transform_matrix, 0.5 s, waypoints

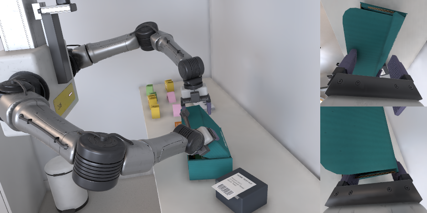R 590 -101 144, 41 75 -52, 81 -3 59, 75. L 576 8 216, 7 0 -100, 100 -3 7, 80. Base. Camera 494 -984 657, -5 92 -38, 100 1 -10
right matrix: -0.425 0.807 0.410 0.590 0.664 -0.030 0.747 -0.101 0.615 0.590 -0.523 0.144; gripper: 0.075
left matrix: 0.028 0.997 0.071 0.576 1.000 -0.028 -0.002 0.008 0.000 0.071 -0.997 0.216; gripper: 0.080
base: 0.000 0.000 0.000

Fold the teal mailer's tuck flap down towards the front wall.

right matrix: -0.426 0.808 0.407 0.589 0.668 -0.023 0.744 -0.102 0.610 0.589 -0.530 0.143; gripper: 0.065
left matrix: 0.028 0.998 -0.047 0.599 1.000 -0.028 0.001 0.009 0.000 -0.047 -0.999 0.174
